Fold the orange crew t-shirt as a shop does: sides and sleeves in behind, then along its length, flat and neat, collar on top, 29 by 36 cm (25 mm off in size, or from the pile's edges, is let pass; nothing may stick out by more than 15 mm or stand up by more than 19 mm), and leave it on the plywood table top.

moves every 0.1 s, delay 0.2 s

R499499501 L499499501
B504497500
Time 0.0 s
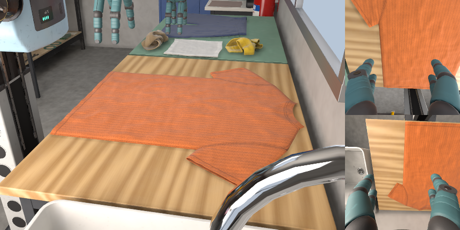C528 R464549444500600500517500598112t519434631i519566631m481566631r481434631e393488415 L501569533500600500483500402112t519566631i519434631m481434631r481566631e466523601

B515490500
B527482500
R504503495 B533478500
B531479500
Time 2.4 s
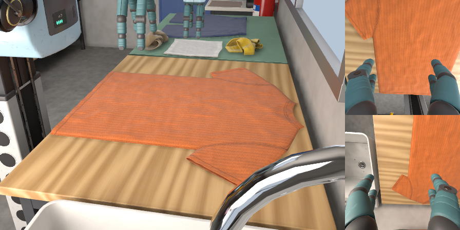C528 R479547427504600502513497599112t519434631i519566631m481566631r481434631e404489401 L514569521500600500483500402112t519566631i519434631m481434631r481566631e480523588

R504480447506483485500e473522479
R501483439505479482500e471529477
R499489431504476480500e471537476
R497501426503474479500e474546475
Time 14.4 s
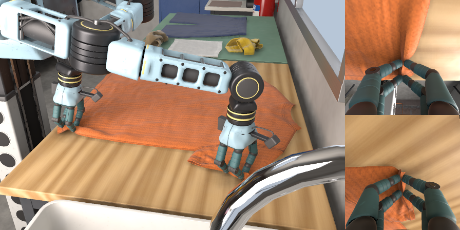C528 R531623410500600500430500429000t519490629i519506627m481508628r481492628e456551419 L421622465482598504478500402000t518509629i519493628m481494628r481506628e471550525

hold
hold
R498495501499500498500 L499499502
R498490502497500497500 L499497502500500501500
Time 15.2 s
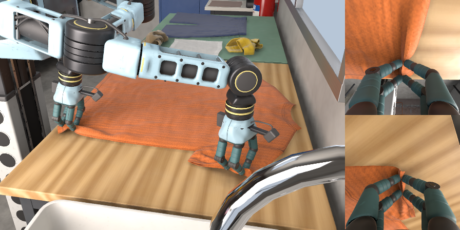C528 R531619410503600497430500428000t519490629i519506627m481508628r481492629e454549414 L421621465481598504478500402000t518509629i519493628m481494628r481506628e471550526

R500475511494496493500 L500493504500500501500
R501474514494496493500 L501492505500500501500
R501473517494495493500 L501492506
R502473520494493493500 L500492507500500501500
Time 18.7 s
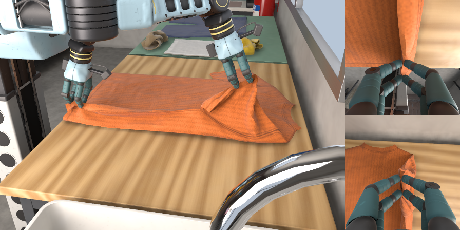C528 R542588461542591495488500401000t519490629i519506627m481508628r481491629e457535418 L425611482477597505479500402000t518509629i519493628m481494628r481506628e480545541

R504503528500490500500 L501500510
R504505529500489500500 L501500510
R505507530500489500500 L501501510
R505508529500489499500 L501502510
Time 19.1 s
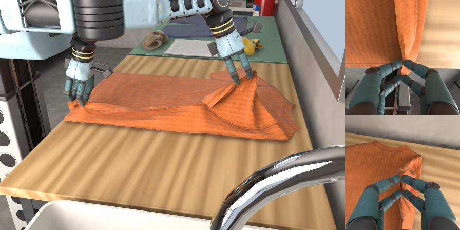C528 R544589470542591500499500400000t519490629i519506627m481508628r481491629e460536424 L426611485477597505479500402000t518509629i519493628m481494628r481506628e481545544

R505509529500490499500 L501502510500501499500
R504511528500490499500 L500503510
R504514527500490500500 L500503509500500499500
R504515525500490500500 L500504509
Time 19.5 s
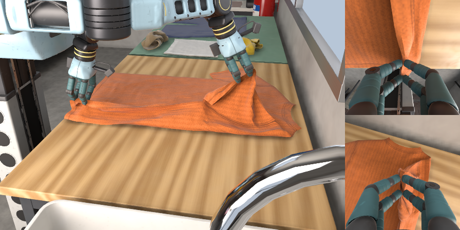C528 R547592480542591505512500401000t519490629i519506627m481508628r481491629e462539431 L426612488477597505478500402000t518509629i519493628m481494628r481506628e482544546

R504516524500491500500 L501504508500500499500
R503517522500492499500 L501504508
R502518520500493499500 L500504507500500499500
R502519517500494499500 L500505506500500499500
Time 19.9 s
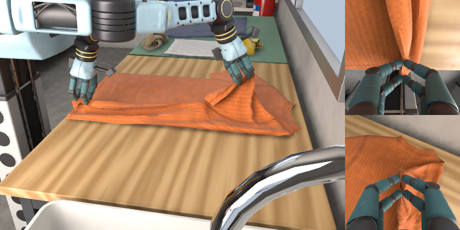C528 R549598489541591510523500403000t519490629i519506627m481508628r481491629e464542439 L427613491478597505478500402000t518509629i519493628m481494628r481506628e483544548

R501520515500495500500 L500505505
R501519512500495500500 L500505504499500499500
R501519511500496500500 L499505504
R500519509500497499500 L499505503500500498500
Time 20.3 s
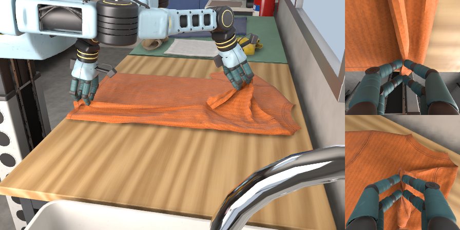C528 R550606494540591512529500404000t519490629i519506627m481508628r481491629e464546445 L427615493479598505478500402000t518509629i519493628m481494628r481506628e483545550

R500518507501497499500 L499505503
R499517504 L500504502
R499516503 L499504501
R499514502 L499504500499500499500
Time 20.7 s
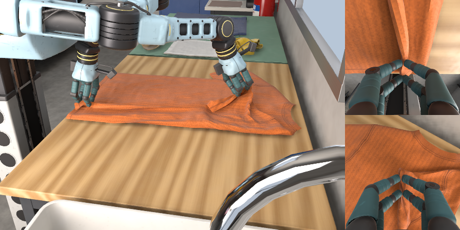C528 R551612497540591514533500406000t519490629i519506627m481508628r481491629e464550449 L427617494481598505478500402000t518509629i519493628m481494628r481506628e483545550

R499512501 L499503500
L499502501
R498503500
hold
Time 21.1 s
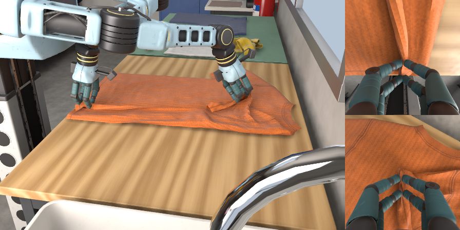C528 R551617497540591515533501406000t519490629i519506627m481508628r481491629e463552451 L428618494481598504478500402000t518509629i519493628m481494628r481506628e483545550

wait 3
L499500499
hold
R498499499
hold
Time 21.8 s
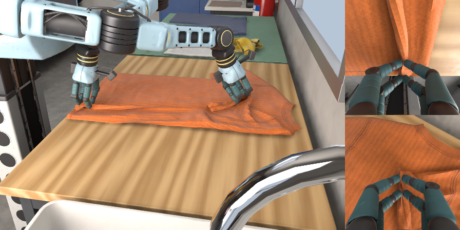C528 R551617497540590515533501406000t519490629i519506627m481508628r481491629e463552451 L428618494481598504478500402000t518509629i519493628m481494628r481506628e483546550

hold
hold
R499500498499500501500
R498501496499499503500 L499500501
R498501495498499504500 L499501501
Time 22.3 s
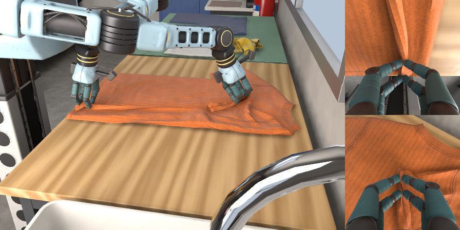C528 R551617497540590515533500406000t519490629i519506627m481508628r481491629e463552451 L427618494481598504478500402000t518509629i519493628m481494628r481506628e483546550

R498501494498500504500 L500501502
R498501493498500504500 L500501502
R497502493498500504500 L499501502
R498502493498500504500 L499501501
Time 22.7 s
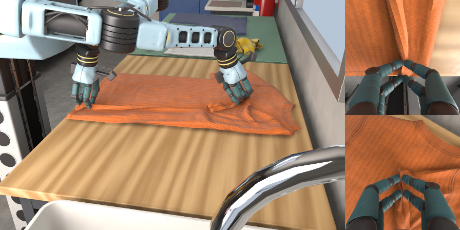C528 R550618495536593513534500406000t519490629i519506627m481508628r481491629e463552455 L428619494481598504478500402000t518509629i519493628m481494628r481506628e483546550

R497502494498500504500t500519490i500475484m500472482r500529481 L499501501
Rt500514494i500482491m500480489r500521488 Lt500494498i500508497m500507497r500493497
Rt500511495i500486493m500483491r500518490 Lt500502501i500498501m500496501r500504501
R497499499500500500500t500507497i500491496m500489495r500512494 Lt500507502i500491503m500490503r500510503
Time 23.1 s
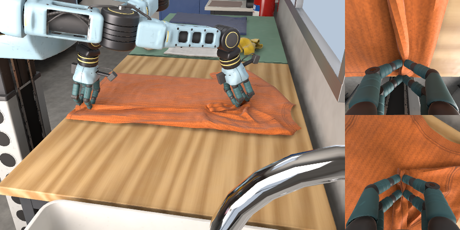C528 R550619493531594511534500406000t519490629i519506627m481508628r481491629e463552461 L428619495481598504478500402000t518509629i519493628m481494628r481506628e483546550

Rt500499500i500502501m500501500r500501499 Lt500508502i500490503m500489503r500511503
Rt500494502i500510504m500508503r500493502 Lt500507501i500491502
Rt500494502i500512504m500510503r500491502
Rt500494502i500511503m500509503r500491503 Lt500501500i500498500m500498500r500502500
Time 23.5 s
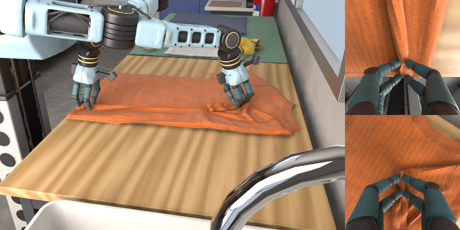C528 R550619493530595511534500406002t519488629i519507628m481508629r481491629e463552460 L428619495481598504478500402013t518515631i519486631m481486631r481514631e483546550

Rt500495500i500509501m500508501r500492501 Lt500503500i500497500m500496500r500504500
R498498500t500496500i500505500m500505500 L499499500
R497497499t500495500i500505500m500505500r500495500 L499498501t500505500i500495500m500494500r500506500
R497496500i500504500m500504500r500496500 L499496501t500504500
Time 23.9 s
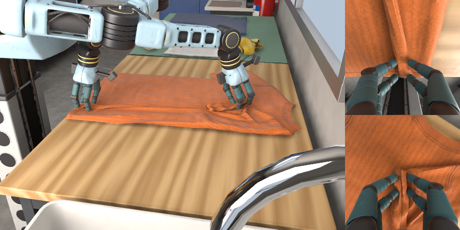C528 R550619493530595511534500406019t519482631i519518631m481517631r481482631e463552460 L428619495481598504478500402019t518518631i519482631m481483631r481517631e483546550

R496495499t500494500i500506500m500506500r500494500 L499495501t500505500i500494500m500495500r500505500
R496493500 L500494502501500501500t500504500i500495500m500496500r500504500
R495491500r500497500 L500493502
R495489500 L500491503500500501500r500502500
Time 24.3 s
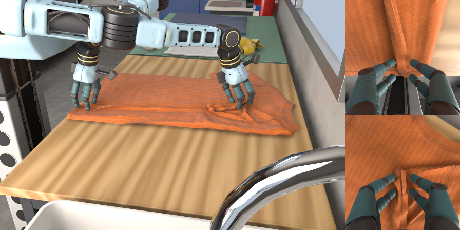C528 R550618493530595511534500406030t519477631i519523631m481523631r481477631e463552459 L428618495481598504478500402029t518523631i519478631m481477631r481523631e483545551

R495488500 L499489503500500501500
R494487501 L500487504500500502500
R494486500 L500487504
R495490500 L499491503
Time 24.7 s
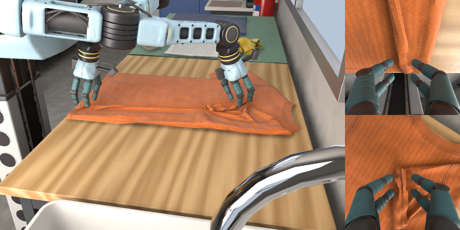C528 R549614493531595511534500406036t519474631i519526631m481526631r481474631e464550453 L428615496480598504478500402035t518526631i519474631m481474631r481526631e484544553

L499495501
R498498500
hold
hold
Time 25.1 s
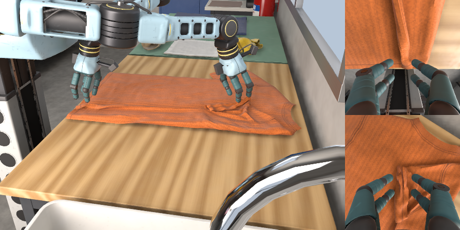C528 R548611493531595511534500406036t519474631i519526631m481526631r481474631e464548451 L428612497479598504478499402036t518526631i519474631m481474631r481526631e484543554

L499499498503500500500
L499498495505500499500
L498497493507500498500
L498497492509500497500
